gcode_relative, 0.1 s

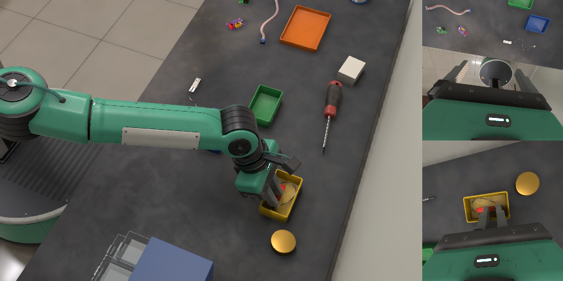R 893 -148 30, 43 4 -90, 1 -100 -4, 17. L 583 159 296, 0 0 -100, 0 -100 0, 110. Camera 957 -636 910, -22 53 -82, 92 40 1

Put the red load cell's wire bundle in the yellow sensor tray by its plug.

T1 G91 G1 X0.4 Y-0.4 Z5.8
